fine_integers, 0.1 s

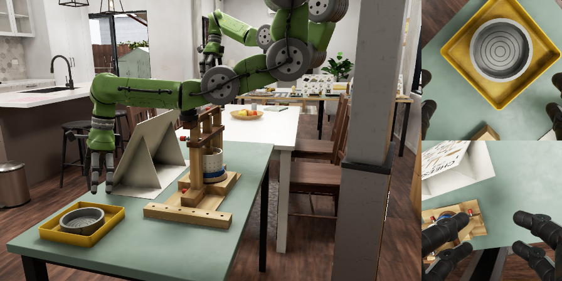R 581 -248 385, 1 26 -97, -3 -97 -26, 45, tips 18 -30 147, 18 30 147, -18 30 147, -18 -30 146. L 524 448 145, 10 18 -98, 87 -49 0, 126, tips 18 70 146, 18 -71 146, -18 -71 147, -18 71 147. Base. Camera -184 966 479, 52 -82 -26, -85 -53 -2
58137,-24767,38509,-28807,453,-54,4468,1848,-3036,14651,1842,3033,14680,-1842,3043,14689,-1842,-2974,14647,52403,44756,14544,-26131,-15235,-2663,12551,1845,7048,14626,1842,-7102,14627,-1842,-7058,14677,-1842,7051,14651,0,0,0

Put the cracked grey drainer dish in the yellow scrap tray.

58046,-24808,38538,-28803,454,-50,4455,1848,-3091,14671,1842,3007,14678,-1842,3045,14696,-1842,-2951,14646,52308,44711,14632,-26128,-15236,-2661,12524,1849,7050,14622,1842,-7028,14632,-1842,-6999,14655,-1842,7041,14661,16,0,-1
